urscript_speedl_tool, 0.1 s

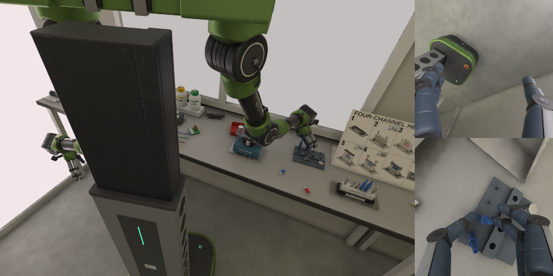R 589 767 924, 48 86 -17, 17 -28 -94, 26, tips 0 -19 145, 12 30 146, -12 18 147. L -657 899 821, 23 97 -8, -30 15 94, 126, tips 0 75 145, 12 -74 147, -12 -74 147. Base. Camera 1663, 2 63 78, 100 -4 0

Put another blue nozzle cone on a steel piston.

speedl(in_tool([0.000, 0.000, 0.000, 0.00, 0.00, 0.00]), a=5) # right
rq_move(213) # right
set_thumb([0.000, 0.000, 0.000]) # right
set_index([0.000, 0.000, 0.000]) # right
set_middle([0.000, 0.000, 0.000]) # right
speedl(in_tool([0.000, 0.000, 0.000, 0.00, 0.00, 0.00]), a=5) # left
rq_move(0) # left
set_thumb([0.000, 0.000, 0.000]) # left
set_index([0.000, 0.000, 0.000]) # left
set_middle([0.000, 0.000, 0.000]) # left
set_base([0.000, 0.000, 0.00])
